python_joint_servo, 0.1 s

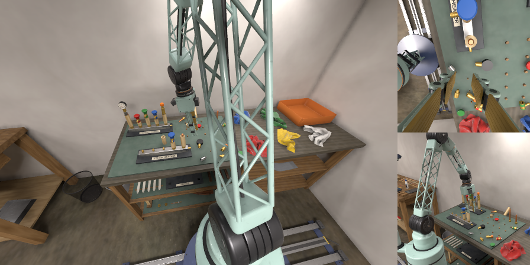R joints 25 22 126 -15 38 -50, 496 -277 237, -15 -11 -98, 61 -79 0, 42. Torso joints 149. Base. Head -45 41. Camera 39 151 766, 53 -53 -66, -71 -70 0
arm.servo_j([0.436, 0.378, 2.204, -0.266, 0.665, -0.875])
arm.gripper.move(0.042)
torso.move(0.149)
base.move(0.000, 0.000, 0.000)
head.move(-0.792, 0.723)

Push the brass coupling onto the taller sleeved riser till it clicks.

arm.servo_j([0.425, 0.432, 2.225, -0.479, 0.729, -0.667])
